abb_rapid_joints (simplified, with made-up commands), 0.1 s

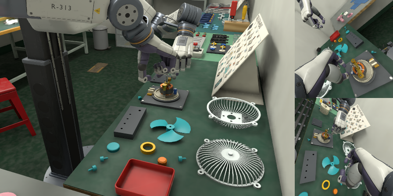R joints 99 76 -108 118 103 -46 -25, 459 -259 192, 0 0 -100, 50 86 0, 11, tips 18 28 107, 18 66 108, 6 43 74, -10 40 66, -21 39 60. L joints 43 24 -50 103 70 -79 -33, 463 -2 109, 0 0 -100, 1 100 0, 8, tips 15 -30 124, 16 -63 125, 6 -43 74, -10 -40 66, -21 -39 59. Torso joints 729. Base. Camera 628 -820 459, -28 83 -48, 95 32 0
T_ROB_R: MoveAbsJ [99.3,76.1,-108.2,117.8,102.6,-46.4,-25.3], v10, fine, tool0;
T_ROB_R: g_MoveTo 11.2;
T_ROB_R: Set_thumb [17.7,28.4,106.8];
T_ROB_R: Set_index [17.7,65.8,107.9];
T_ROB_R: Set_middle [5.8,43.5,74.3];
T_ROB_R: Set_ring [-9.8,40.2,66.0];
T_ROB_R: Set_little [-20.9,38.8,59.5];
T_ROB_L: MoveAbsJ [42.6,23.5,-50.2,102.6,69.5,-79.1,-33.1], v10, fine, tool0;
T_ROB_L: g_MoveTo 7.6;
T_ROB_L: Set_thumb [15.1,-30.4,124.1];
T_ROB_L: Set_index [15.8,-62.7,125.4];
T_ROB_L: Set_middle [6.0,-43.2,73.9];
T_ROB_L: Set_ring [-9.9,-40.1,65.9];
T_ROB_L: Set_little [-21.5,-39.3,59.2];
Set_torso [728.9];
Set_base [0.0,0.0,0.0];

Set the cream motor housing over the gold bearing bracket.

T_ROB_R: Set_thumb [17.3,27.9,106.9];
T_ROB_R: Set_index [17.6,66.3,107.9];
T_ROB_R: Set_middle [6.2,43.6,74.1];
T_ROB_R: Set_ring [-9.9,40.1,65.6];
T_ROB_R: Set_little [-21.5,39.1,58.9];
T_ROB_L: MoveAbsJ [45.3,23.3,-49.1,104.3,71.3,-82.0,-30.4], v200, fine, tool0;
T_ROB_L: Set_thumb [15.3,-30.9,124.1];
T_ROB_L: Set_index [15.1,-61.9,125.3];
T_ROB_L: Set_middle [5.9,-43.3,74.2];
T_ROB_L: Set_ring [-10.0,-40.2,65.5];
T_ROB_L: Set_little [-20.7,-38.9,59.4];
Set_base [0.0,0.1,0.0];
